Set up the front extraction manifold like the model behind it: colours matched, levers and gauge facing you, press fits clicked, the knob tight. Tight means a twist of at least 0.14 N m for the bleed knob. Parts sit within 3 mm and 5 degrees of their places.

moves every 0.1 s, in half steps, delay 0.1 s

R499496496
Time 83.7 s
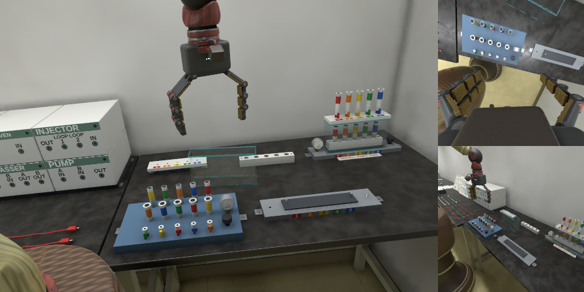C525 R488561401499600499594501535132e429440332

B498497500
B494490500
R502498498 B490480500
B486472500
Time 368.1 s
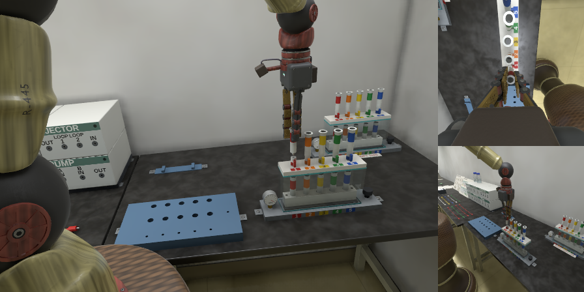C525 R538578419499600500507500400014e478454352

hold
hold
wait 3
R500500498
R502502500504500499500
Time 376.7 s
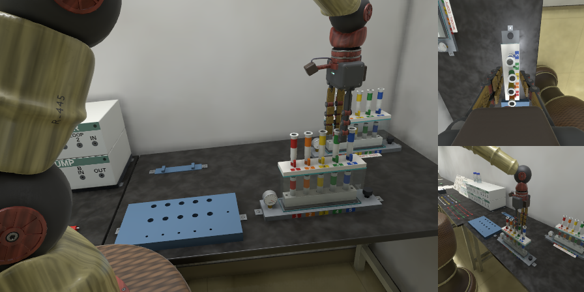C525 R567581422499600501506501400042e496467358

hold
hold
R500498498500500500464
hold
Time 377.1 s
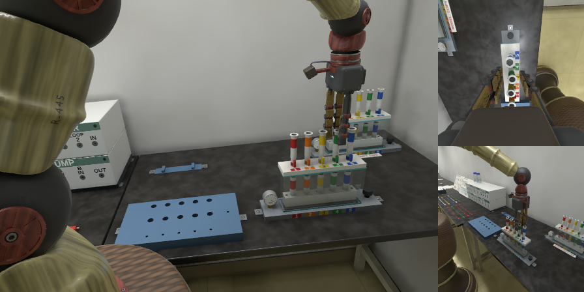C525 R567582422499600501507501400042e496467358

hold
hold
hold
R497496496
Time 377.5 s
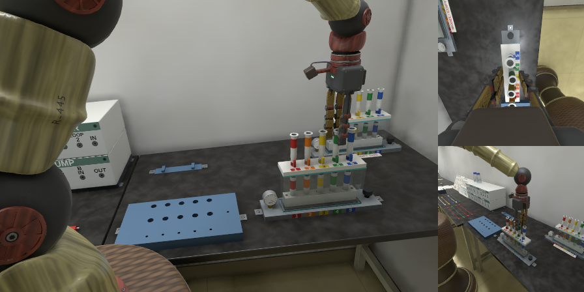C525 R567582422499600501506501400031e496467358

hold
hold
hold
hold
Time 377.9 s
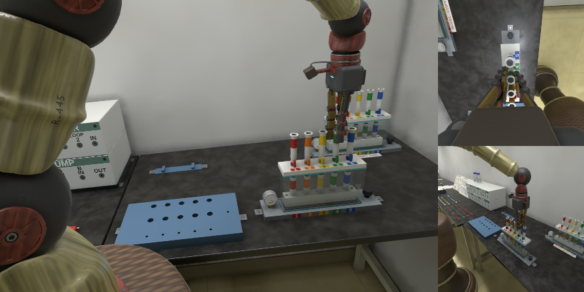C525 R567582422499600501506501400014e496467358

hold
hold
R499492496
R499490496
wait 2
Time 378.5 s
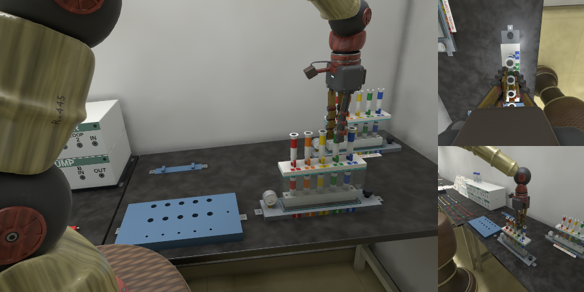C525 R567582421499600501507501400014e496467358

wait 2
R498498498
R498502498
R498504498
R497504496
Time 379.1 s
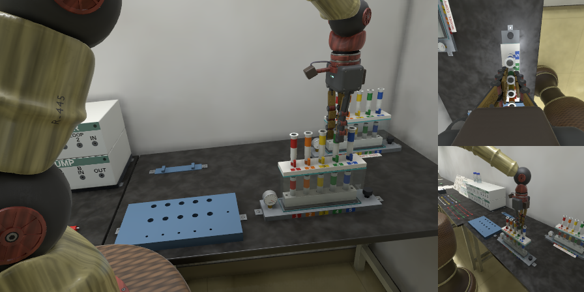C525 R567582422499600501506501400014e496467358

R497508496
R498510498
R498510498
hold
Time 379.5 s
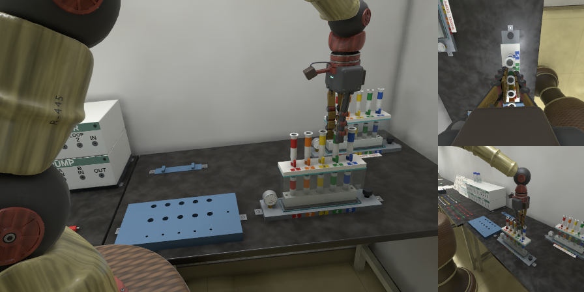C525 R567582422499600501506501400014e497468358

hold
R497502496
R497494496
hold
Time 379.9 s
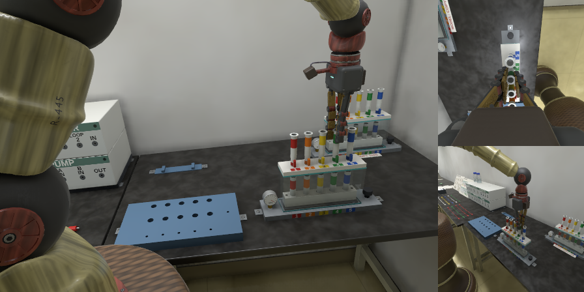C525 R567582422499600500506500400014e496468358

hold
hold
hold
hold
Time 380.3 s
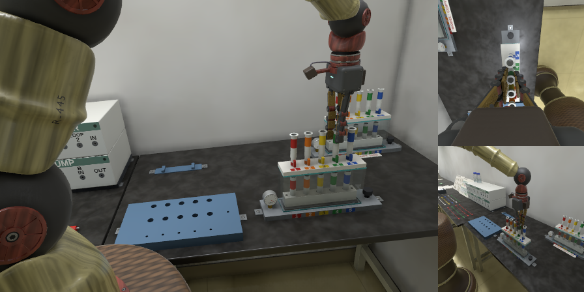C525 R567582422499600501506501400014e496467358

R497494496500500500528
hold
R499494496
hold
hold
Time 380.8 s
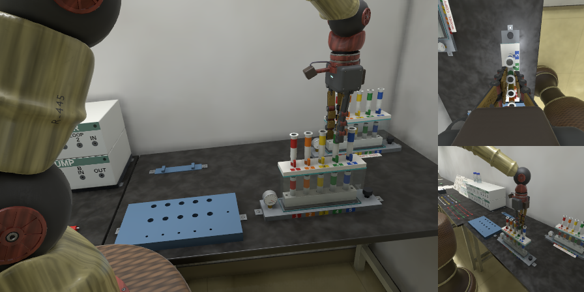C525 R567582421499600500506501400022e496467358

hold
R498496498
hold
hold
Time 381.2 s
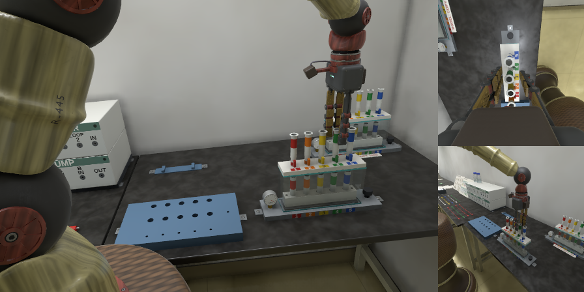C525 R567582422499600500506501400042e496467358

hold
R498496498
R498496500502500500464
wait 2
R497496496
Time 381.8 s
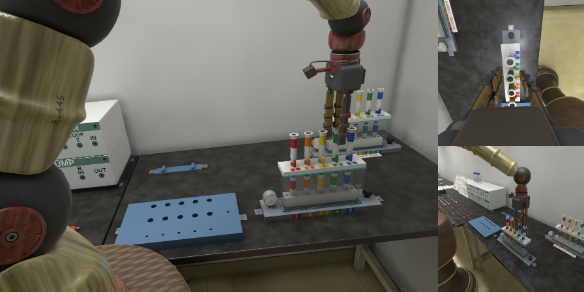C525 R567582422499600501506501400042e496467358

hold
hold
hold
hold
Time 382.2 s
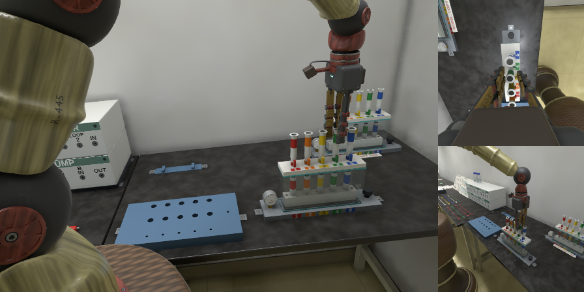C525 R567582422499600501506501400022e496467358

hold
hold
hold
hold
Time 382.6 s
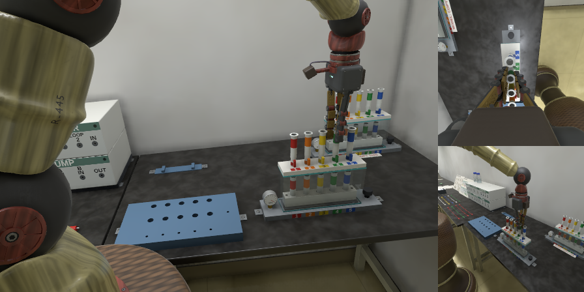C525 R567582422499600501506501400014e496467358

hold
hold
hold
R500492498
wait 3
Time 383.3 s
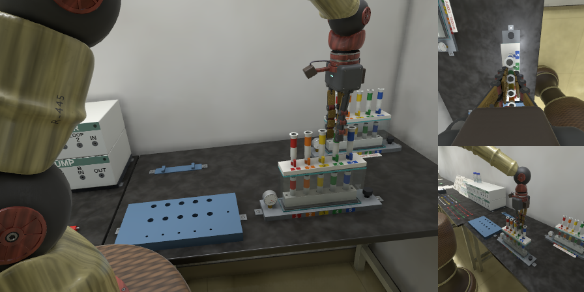C525 R567582422499600501506501400014e496467358

R497498496
R497498494
hold
R499496496
hold
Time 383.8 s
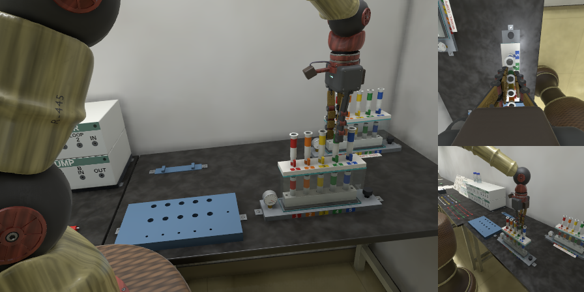C525 R567582422499600501506501400014e496467357

hold
hold
R499494496500500500528
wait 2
R498496498
hold
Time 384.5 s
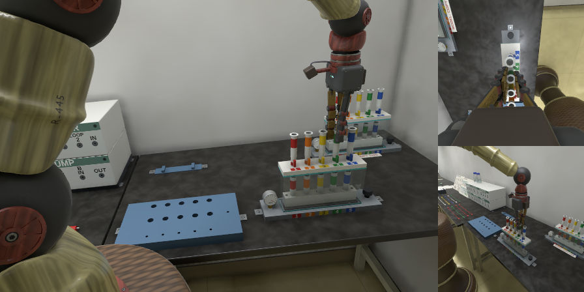C525 R567582421499600501506501400017e496467357

hold
hold
hold
hold
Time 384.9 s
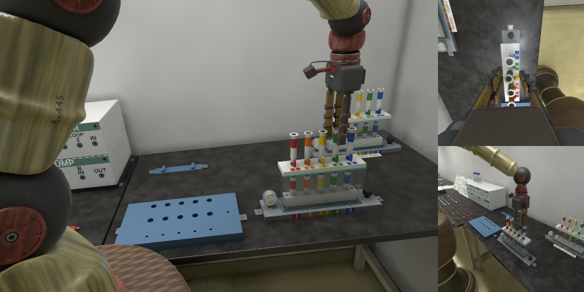C525 R567582422499600501506501400042e496467357

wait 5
R499498496
hold
hold
hold
R498496498
R498496498500500500464
R498496498
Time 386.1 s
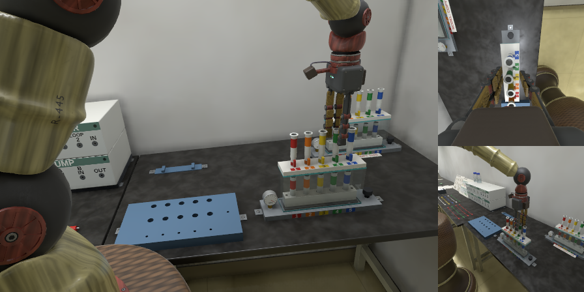C525 R567582422499600501506501400042e496467358

hold
hold
hold
hold
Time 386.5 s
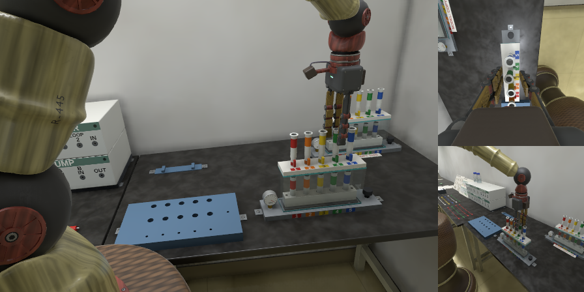C525 R567582422499600501506501400036e496467358

hold
hold
hold
hold
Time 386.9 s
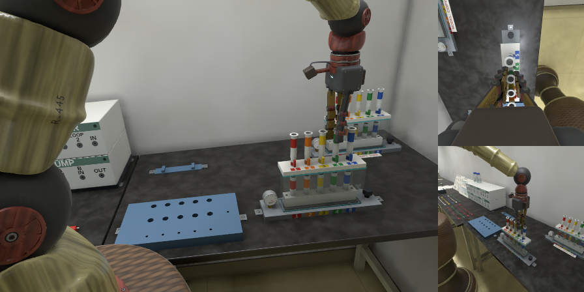C525 R567582422499600501506501400014e496467358

hold
hold
R498492498
R497488496
R499486496
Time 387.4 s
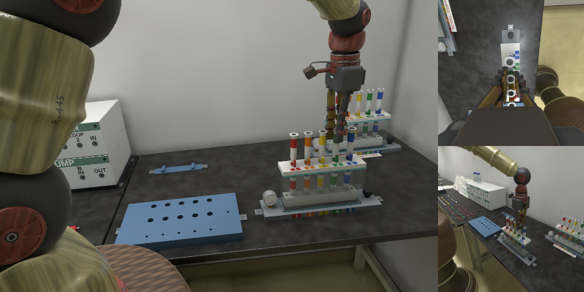C525 R567582422499600501506501400014e496467358

R499490496
hold
hold
R498494498
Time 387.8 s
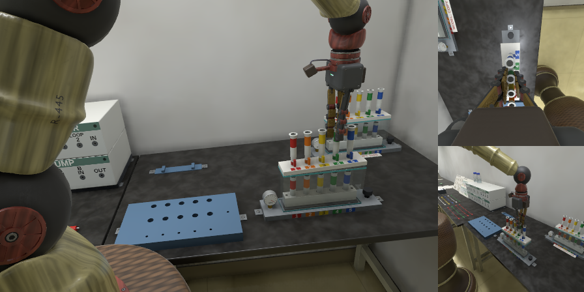C525 R567581422499600501506501400014e496467357

hold
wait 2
R499496496
R499500496
R499504496
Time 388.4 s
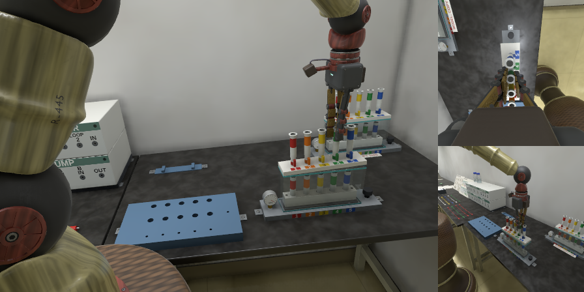C525 R567581422499600501506501400014e496467357

R499506496
R499506496
R499508496
R499512496
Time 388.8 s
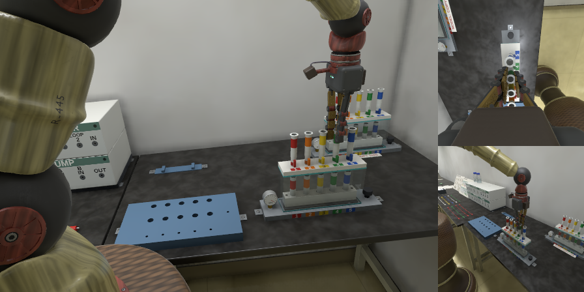C525 R567582422499600501506501400014e496467358

R499516496
R497520494
R497520494
hold
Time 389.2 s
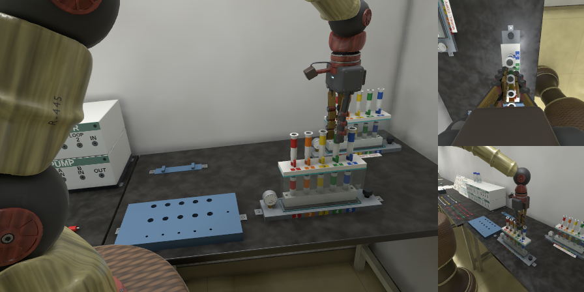C525 R567582422500600502506502400014e497468358

hold
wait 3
R493520493
R493520493498500502500
hold
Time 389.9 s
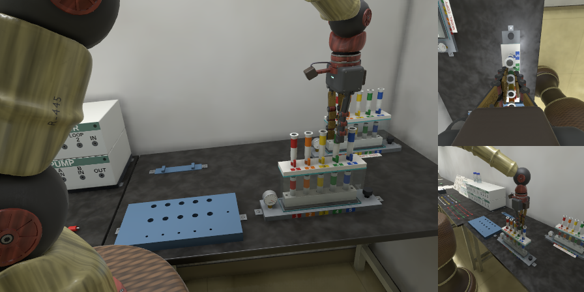C525 R567582422500600502506502400014e497468358

hold
hold
hold
R491520493498500498500
R491520493497500496500
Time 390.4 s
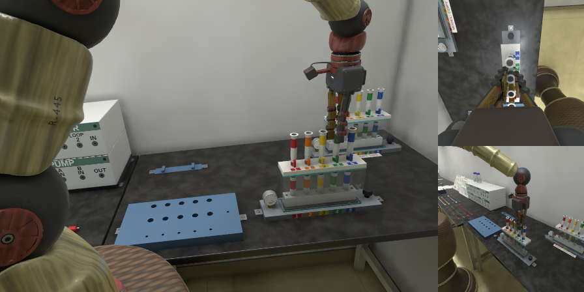C525 R567582422500600501506501400014e496467358

hold
hold
hold
hold
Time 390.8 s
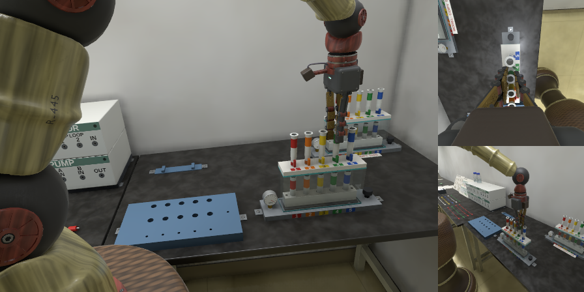C525 R567583422502600501507501400014e495467358

hold
R493524493
R493528493
hold
hold
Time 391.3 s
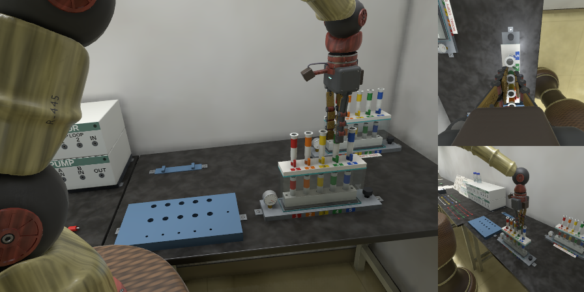C525 R567583422502600501506501400014e495467358

hold
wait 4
R493520493
R495512493
hold
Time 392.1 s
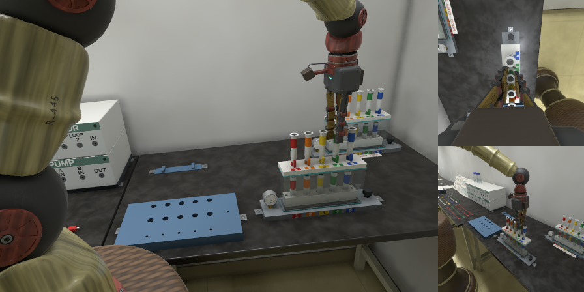C525 R567583422502600501507501400014e495467358

hold
hold
hold
hold
